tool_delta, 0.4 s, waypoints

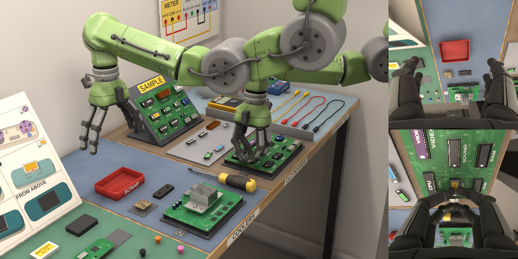R 130 604 1102, -8 99 -11, 82 1 -57, 1, tips 18 -3 145, 18 13 146, -18 6 146, -18 -5 146. L -211 497 1021, 0 100 0, 66 0 75, 126, tips 18 74 147, 18 -74 147, -18 -74 147, -18 74 147. Base. Camera 647, -1 43 90, 100 3 0

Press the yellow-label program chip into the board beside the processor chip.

R497493485498499497514t500486501i500504501m500511501r500488501 L502499501500500500500 B500500500
